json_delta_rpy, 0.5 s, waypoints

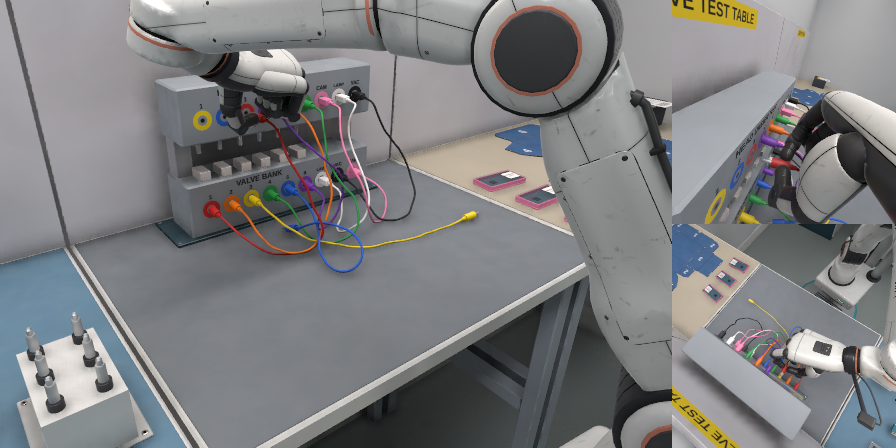R 728 132 1059, 46 -19 -87, 15 -95 28, 0, tips 24 51 154, 26 80 157, 9 64 90, -14 61 80, -32 59 73. Base. Camera -83 460 1312, 77 -45 -45, -50 -87 1

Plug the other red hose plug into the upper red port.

{"arm": {"position": {"x": 5.2, "y": 0.6, "z": -0.6}, "rotation": {"roll": 0.5, "pitch": -1.2, "yaw": -4.5}, "thumb": {"thumb_x": 0.6, "thumb_y": 4.6, "thumb_z": -2.0}, "index": {"index_x": 0.8, "index_y": -4.8, "index_z": -2.6}, "middle": {"middle_x": 0.0, "middle_y": 0.0, "middle_z": 0.1}, "ring": {"ring_x": -0.1, "ring_y": -0.1, "ring_z": -0.4}, "little": {"little_x": 0.5, "little_y": 0.0, "little_z": 0.3}}, "base": {"forward": 0.1, "left": 0.0, "turn_left": 0.0}}
